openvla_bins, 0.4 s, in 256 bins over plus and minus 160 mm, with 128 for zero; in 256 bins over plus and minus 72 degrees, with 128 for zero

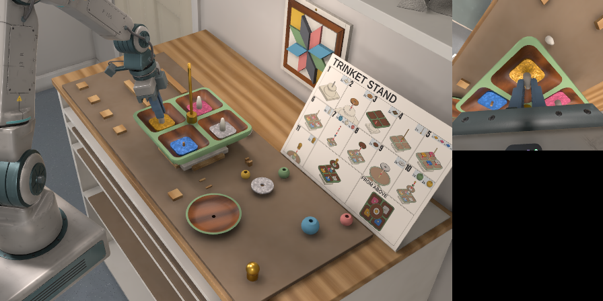R -175 -103 1463, 22 73 64, 7 -67 74, 11. Base. Camera 995, 0 -76 -65

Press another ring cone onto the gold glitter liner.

128 120 121 128 128 128 56 128 128 128
